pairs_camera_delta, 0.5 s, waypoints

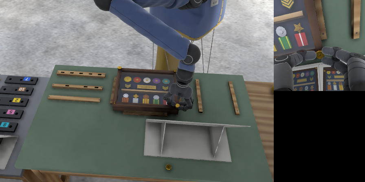R 215 80 1265, 0 62 78, 95 25 -20, 13, tips 0 -19 158, 15 15 159, -15 17 160. Base. Camera 1094, 1 -63 -78

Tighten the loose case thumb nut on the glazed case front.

position x=+1 y=+1 z=-1 rotation rx=+0.2 ry=-28.0 rz=-34.5 grip=+9 thumb thumb_x=+0 thumb_y=-4 thumb_z=+0 index index_x=+0 index_y=+4 index_z=+0 middle middle_x=+0 middle_y=+4 middle_z=+0 | base forward=+0 left=+0 turn_left=+0.0
